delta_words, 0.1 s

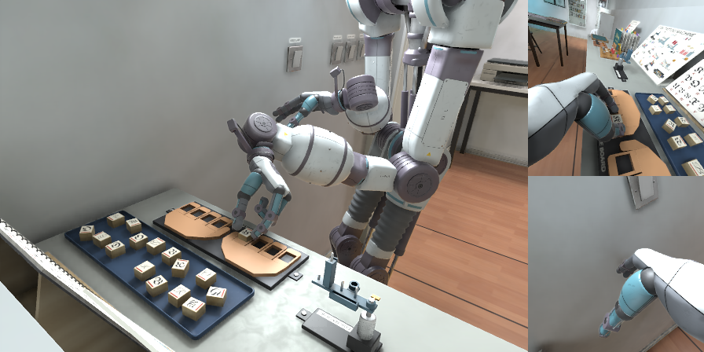R 78 329 1165, -80 58 -16, -20 0 98, 119, tips 21 -14 152, 30 130 154, 6 130 155. L -13 434 699, -42 70 -58, -81 0 59, 16, tips 23 -32 153, 24 -82 155, 9 -56 79. Base. Camera 474, 2 41 91, 100 -4 0

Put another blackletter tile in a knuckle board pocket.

R right 0t500500500i500500500 L left 6 up 16 near 7 tipaway 1 tipright 1 open 1t499499500i499499500m500501507 B500500500
